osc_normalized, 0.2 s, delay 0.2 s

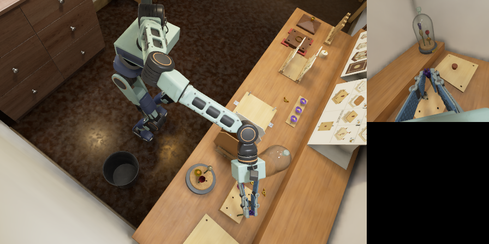R 720 -499 176, 52 -63 -58, -77 -64 1, 17. Base. Camera 464 -696 991, -11 42 -90, 88 46 11

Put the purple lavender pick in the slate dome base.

[-0.184, 0.073, 0.042, 0.000, 0.000, 0.000, 0.80, 0.000, 0.000, 0.000]
